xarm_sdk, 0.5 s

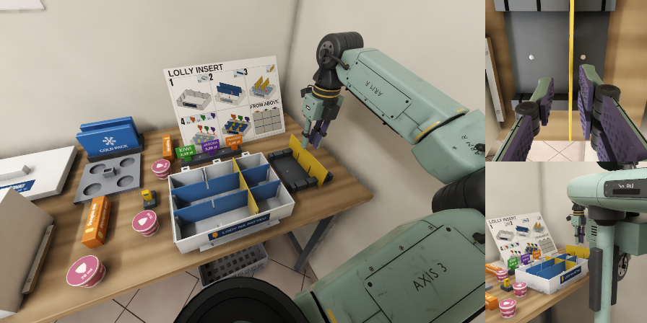R 690 -215 120, -1 1 -100, 33 -95 -1, 24. Base. Head -1 44. Camera 238 -1 475, 72 -1 -70, -2 -100 0
arm.set_servo_cartesian([690.1, -215.0, 119.5, -179.5, 0.3, 19.1])
arm.set_gripper_position(170)
base.move(0.0, 0.0, 0.0)
head.move(-0.9, 44.0)

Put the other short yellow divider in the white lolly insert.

arm.set_servo_cartesian([693.7, -220.1, 111.4, -179.8, -0.2, 19.1])
head.move(-1.0, 43.9)
